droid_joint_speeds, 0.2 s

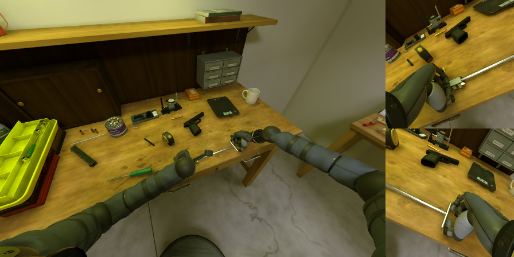R joints 57 47 -78 79 82 -36 5, 597 -205 -4, -11 23 -97, 90 43 0, 11, tips 15 28 106, 17 66 108, 6 43 74, -10 41 66, -21 39 59. L joints 23 17 -56 108 -7 -91 87, 479 37 -6, 11 -21 -97, -89 -45 0, 1, tips 16 -36 105, 18 -59 106, 6 -45 62, -10 -42 56, -22 -42 51. Torso joints 802. Head 3 46. Camera 128 3 614, 69 4 -72, 5 -100 0

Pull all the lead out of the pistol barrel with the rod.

[0.01, 0.00, -0.02, 0.07, -0.10, 0.00, 0.12, 0.87, 0.005, 0.000, 0.005, 0.000, 0.000, 0.005, 0.000, 0.000, 0.000, 0.000, 0.000, 0.000, 0.000, 0.000, 0.000, 0.00, 0.00, 0.00, 0.00, 0.00, 0.00, 0.00, 1.00, 0.000, 0.000, 0.000, 0.000, 0.000, 0.000, 0.000, 0.000, 0.000, 0.000, 0.000, 0.000, 0.000, 0.000, 0.000, 0.000, 0.00, 0.00]
